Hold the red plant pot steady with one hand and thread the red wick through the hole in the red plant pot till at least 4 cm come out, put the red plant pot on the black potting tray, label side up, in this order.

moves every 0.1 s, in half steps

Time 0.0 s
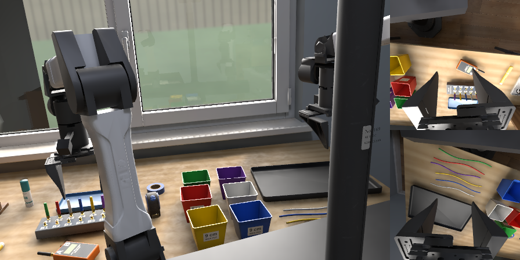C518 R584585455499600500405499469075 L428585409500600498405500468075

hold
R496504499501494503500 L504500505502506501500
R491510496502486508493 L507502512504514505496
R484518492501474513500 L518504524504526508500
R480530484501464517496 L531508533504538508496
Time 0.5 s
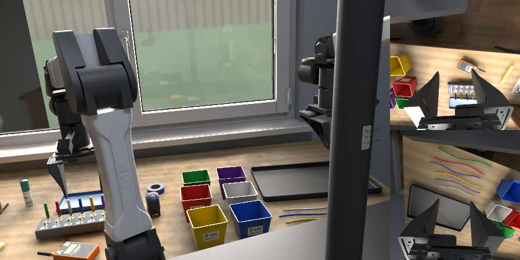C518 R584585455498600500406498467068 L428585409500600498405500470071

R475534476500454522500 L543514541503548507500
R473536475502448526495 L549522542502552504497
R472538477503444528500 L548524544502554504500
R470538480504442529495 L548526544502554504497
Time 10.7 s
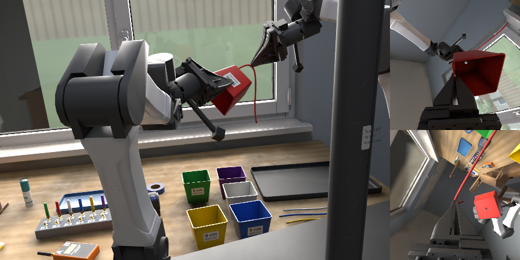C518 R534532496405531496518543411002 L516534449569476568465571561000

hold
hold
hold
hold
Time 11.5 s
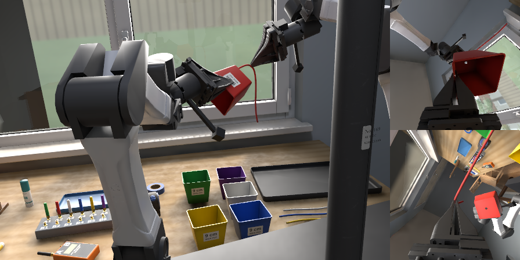C518 R534532496405531496518543411002 L516534449569476568465571561000

hold
hold
hold
hold
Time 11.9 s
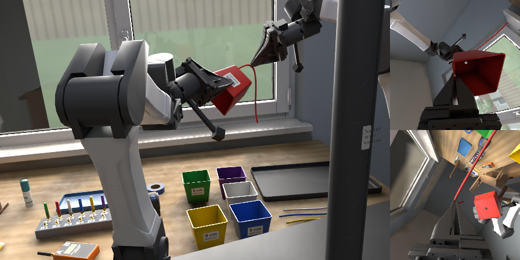C518 R534532496405531496518543411002 L516534449569476568465571561000

hold
hold
hold
hold
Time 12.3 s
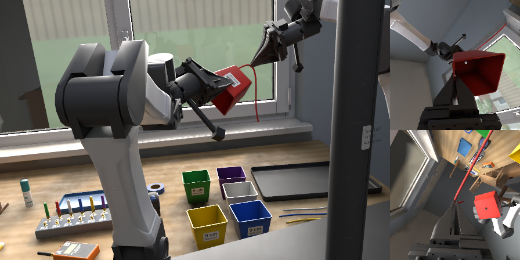C518 R534532496405531496518543411002 L516534449569476568465571561000

hold
hold
hold
hold
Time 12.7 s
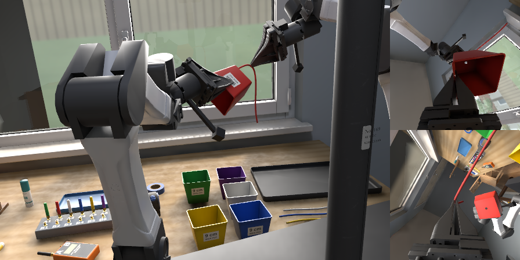C518 R534532496405531496518543411002 L516534449569476568465571561000

R505498489503500502500
R512500465503502499500
R520506438
R528506415
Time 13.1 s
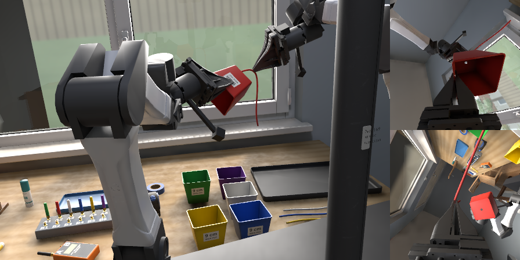C518 R535536491406533495519539410002 L516534449569476568465571561000

R530496412
R527494417
R515496435
R501502455
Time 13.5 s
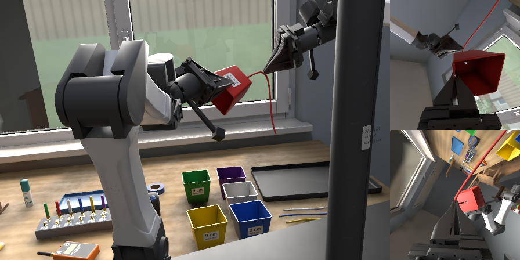C518 R540536478405532495518542411002 L516534449569476568465571561000

R489502473
R483500486
R486496493
hold
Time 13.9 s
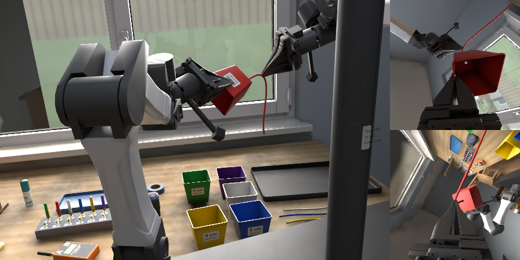C518 R538537476405532495519542411002 L516534449569476568465571561000

hold
hold
R499494497
R499496497502502501500
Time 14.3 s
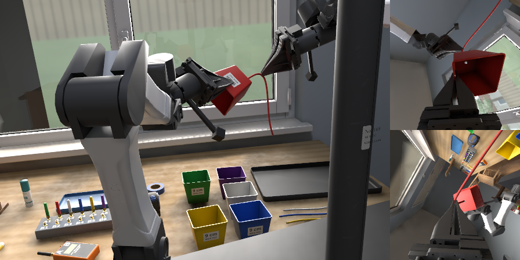C518 R538536476405532496518543411002 L516534449569476568465571561000

hold
hold
hold
hold
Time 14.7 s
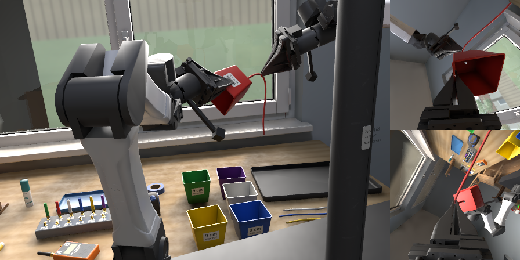C518 R538536476405532496518542411002 L516534449569476568465571561000

hold
hold
hold
hold
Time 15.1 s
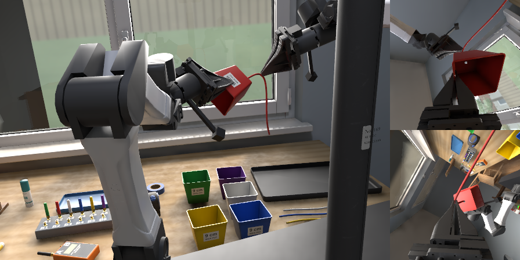C518 R538536476405532496518542411002 L516534449569476568465571561000

hold
hold
hold
hold
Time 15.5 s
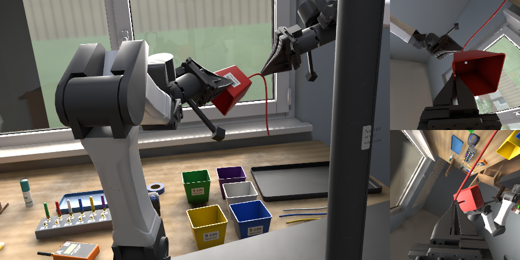C518 R538536476405532496518542411002 L516534449569476568465571561000

hold
hold
hold
hold
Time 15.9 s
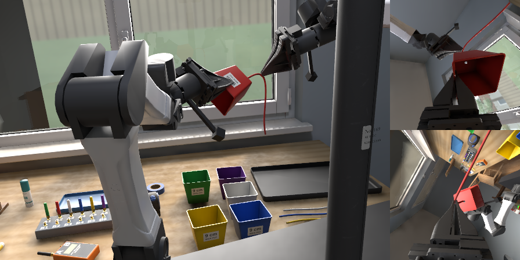C518 R538536476405532496518542411002 L516534449569476568465571561000

hold
hold
hold
hold
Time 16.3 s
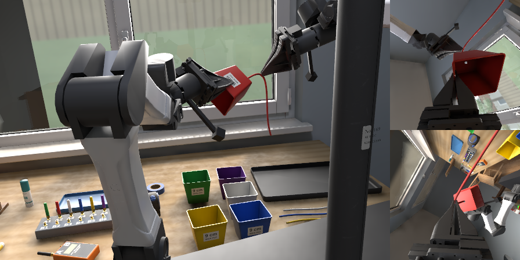C518 R538536476405532496518542411002 L516534449569476568465571561000

hold
hold
hold
hold
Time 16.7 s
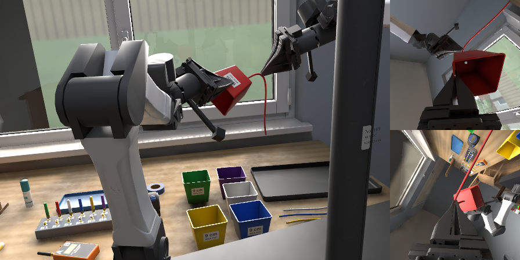C518 R538536476405532496518542411002 L516534449569476568465571561000

hold
hold
hold
hold
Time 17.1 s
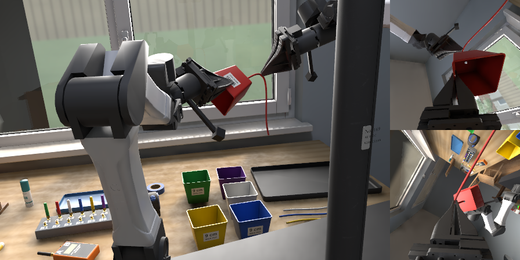C518 R538536476405532496518542411002 L516534449569476568465571561000

hold
hold
hold
hold
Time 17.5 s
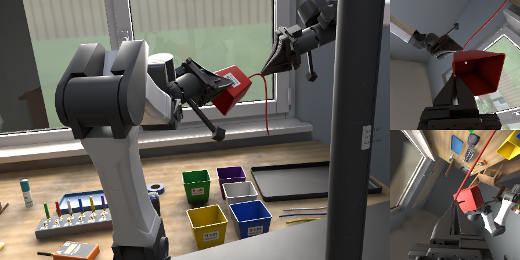C518 R537536476405532496518542411002 L516534449569476568465571561000

hold
hold
R497494491
R493494488
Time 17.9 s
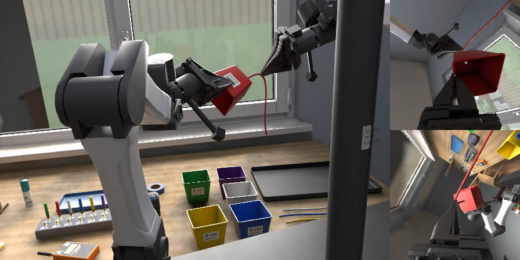C518 R537536476405531496518542411002 L516534449569476568465571561000

R488492485
R486492486
R485492487
R483492489
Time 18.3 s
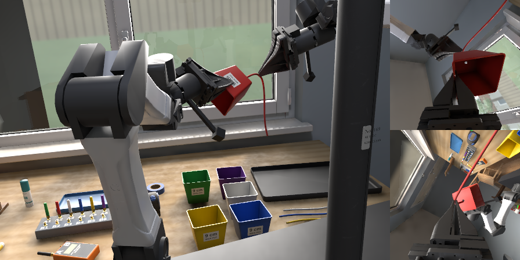C518 R535536474405531495519542411002 L516534449569476568465571561000

R483494489
R481496489
R482496488
R481498485
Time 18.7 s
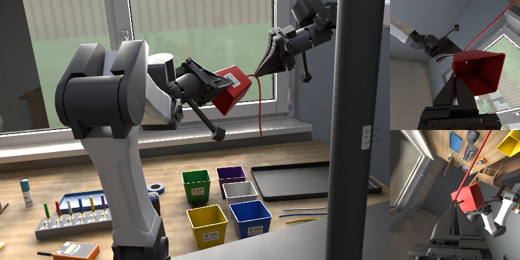C518 R532536472405532495519542411002 L516534449569476568465571561000

hold
hold
R497492498503504502500
hold
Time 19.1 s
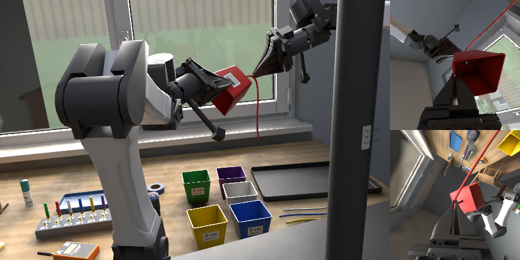C518 R531536472405532495518542411002 L516534449569476568465571561000

hold
hold
hold
hold
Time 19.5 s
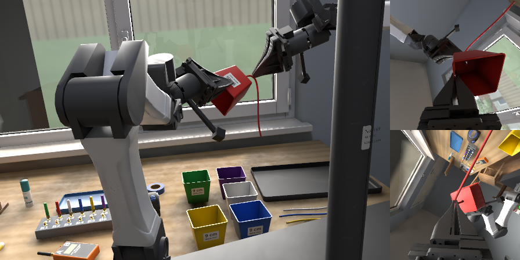C518 R531536472405531496518542411002 L516534449569476568465571561000

hold
hold
hold
hold
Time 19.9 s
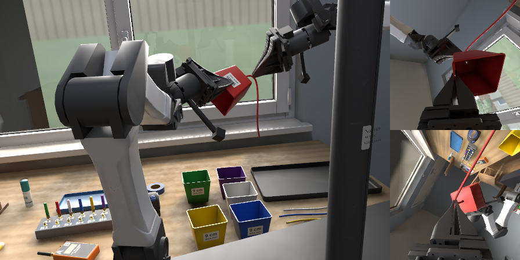C518 R531536472405531496518542411002 L516534449569476568465571561000

hold
hold
hold
hold
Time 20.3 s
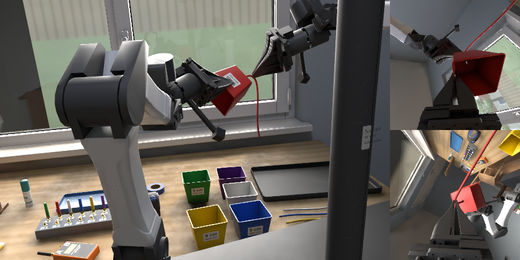C518 R531536472405531496518542411002 L516534449569476568465571561000

hold
hold
hold
hold
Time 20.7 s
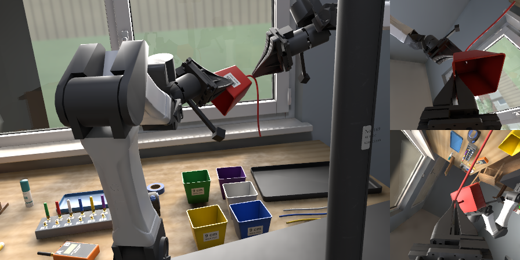C518 R531536472405531496518542411002 L516534449569476568465571561000

hold
R490500486501498506500
R480504477499494512500
R470512470497492515500
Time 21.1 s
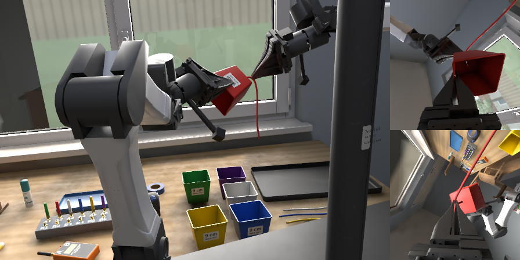C518 R530538471405530495518542411002 L516534449569476568465571561000

R465514467497490519500
R464508471498492521500
R468500476501494520500
R475488483
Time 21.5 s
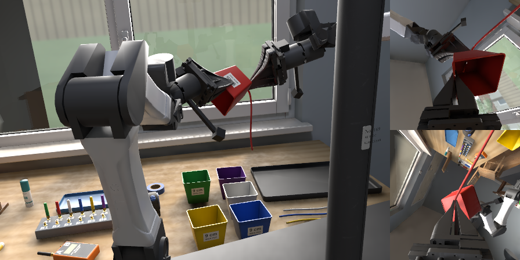C518 R526544467404525491518539410002 L516534449569476568465571561000

R483478489506496513522
hold
hold
hold
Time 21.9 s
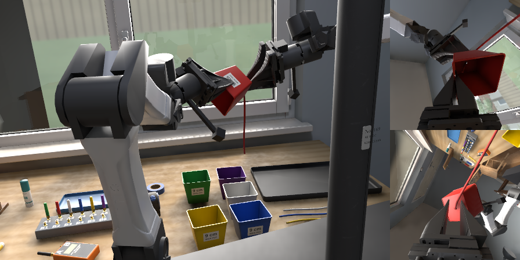C518 R524542467403522491517541410024 L516534449569476568465571561000

R499486490501498506503
R509492494497500508500
R521498497491504513507
R533512501483510518500
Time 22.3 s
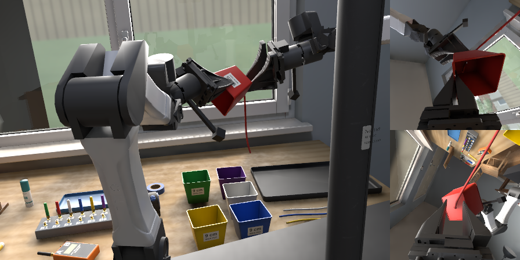C518 R525543467402520492515540410034 L516534449570476568465571561000

R540526501474514524504
R529542500468518529500
R511552495466520533503
R494564494464522536500
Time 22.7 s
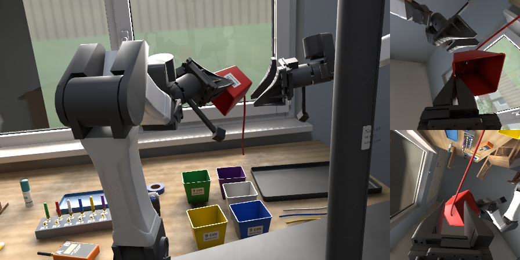C518 R530555467401512498505524403041 L516534449570476568465571561000

R487570498464524536504
R483562503467524538500
R482556505470522538500
R484536502477520535500
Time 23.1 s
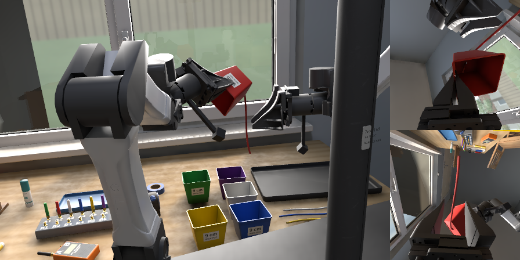C518 R529571466400502508492503400045 L516534449570476568465571561000

R490508501486516532500
R492482502
hold
hold
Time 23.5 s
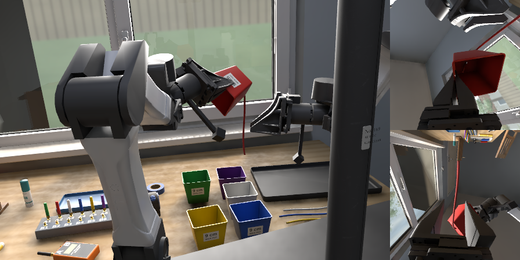C518 R528571466401492513487498401045 L516534449570476568465571561000

hold
hold
hold
hold
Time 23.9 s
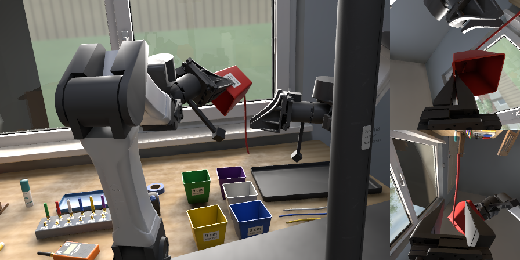C518 R528569467401490513487500401045 L516534449570476568465571561000

hold
hold
hold
hold
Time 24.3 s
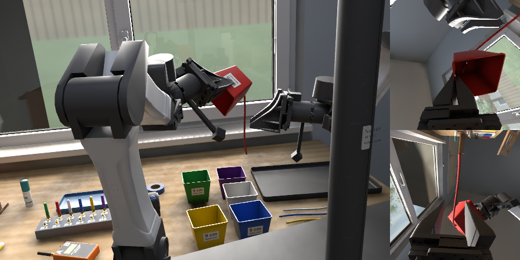C518 R528569467401490513487500401045 L516534449570476568465571561000

hold
hold
R482494505501502503494
R468482512502502504485
R456486516503502502500
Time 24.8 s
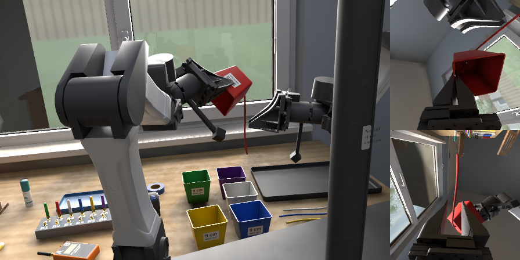C518 R526569466401489513487499401030 L516534449570476568465571561000

R452492521503502499500
R463502519502504497500
R478512514499504494500
hold
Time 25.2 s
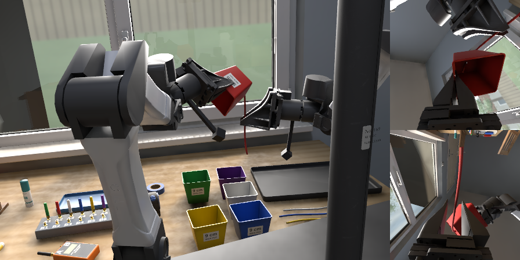C518 R522567467401488513487501401030 L516534449570476568465571561000

R493510510498504496470
hold
R494504508499502497500
R493504507
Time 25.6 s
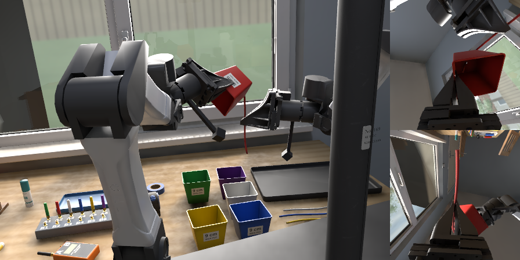C518 R522568468402490514486500401003 L516534449570476568465571561000

R494502508
R504486508508500496500
R514470512514498490500
R527458518522498481500
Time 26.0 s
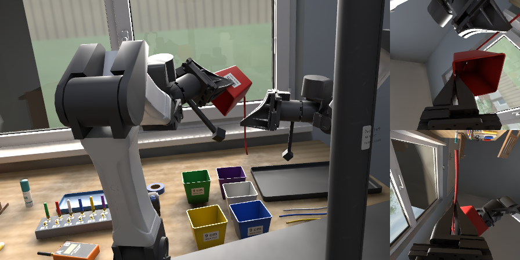C518 R522568469401492514486501401003 L516534449570476568465571561000

R538444523531496472500
R545440530535498466500
R549456531535498458500
R553476528531500451500
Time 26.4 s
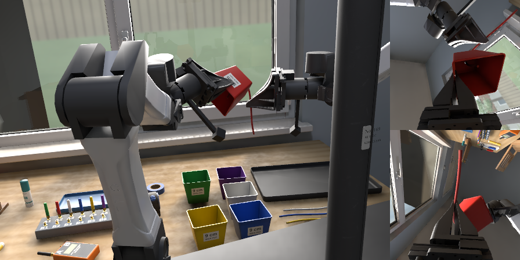C518 R528556474401500515486522403003 L516534449570476568465571561000

R558496529527504446500
R556510528522504442500
R551514525520502441500
R540506512523500441500
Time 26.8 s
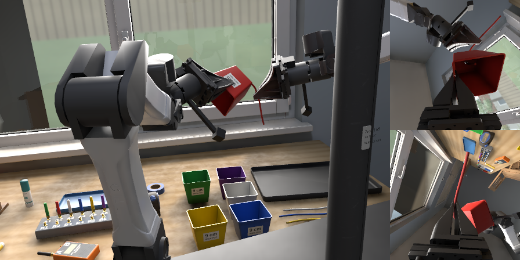C518 R533552479404520518490537408003 L516534449570476568465571561000

R524496500525498442500
R511490488526498443500
R501488481526498443500
R491490474526498443500
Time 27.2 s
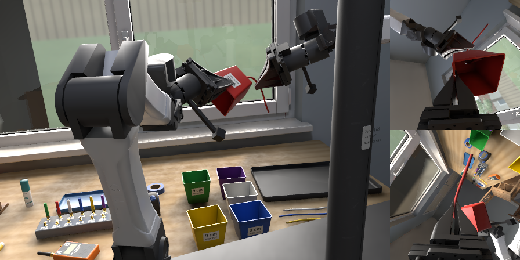C518 R533546478409536521501552414003 L516534449570476568465571561000

R489490473525502445500
R481494468520506448500
R472498462516510455500
R473504465511512462500
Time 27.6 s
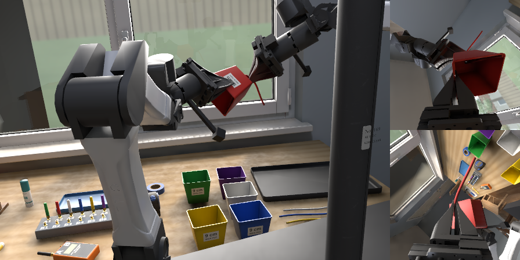C518 R527541472417549525512560421003 L516534449570476568465571561000

R479508474510512468500
R492510490
hold
hold
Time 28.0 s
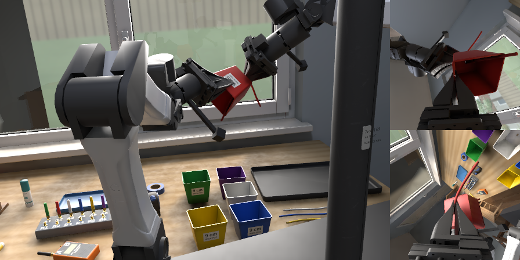C518 R524541469422556529515562423002 L516534449569476568465571561000

hold
hold
R499502502
hold
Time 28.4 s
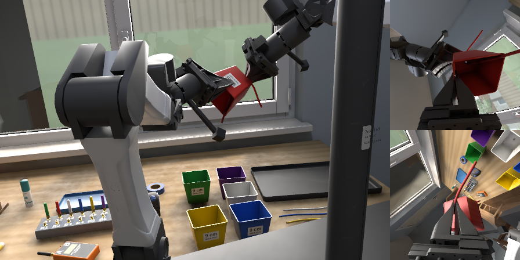C518 R525542469424557530515561423002 L516534449569476568465571561000

hold
hold
hold
hold
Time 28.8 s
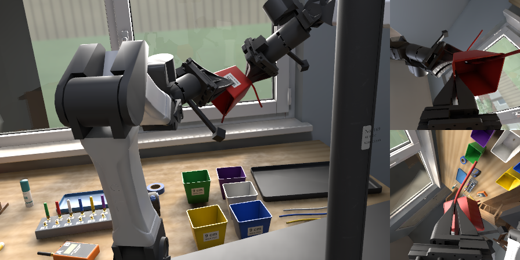C518 R525542469424557530515561423002 L516534449569476568465571561000

R497500501499500497515
hold
hold
hold
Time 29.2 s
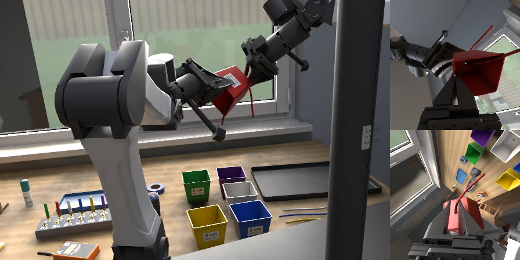C518 R525542469424558530516561423017 L516534449569476568465571561000

R508484496500498500500
R526458483502494504500
R549434473503492507512 L505488503503498495500
R573416460504492508500 L513492523499494490500
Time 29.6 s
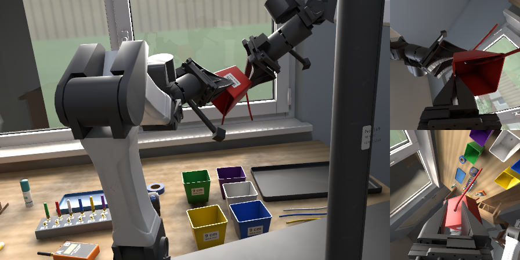C518 R527540468424558529516561422029 L516534449569476568465572561000

R587408457504494508510 L528506548492490483500
R581418455 L542530574482484476500
R562446462 L550548598474478471500
L552556609472472467500
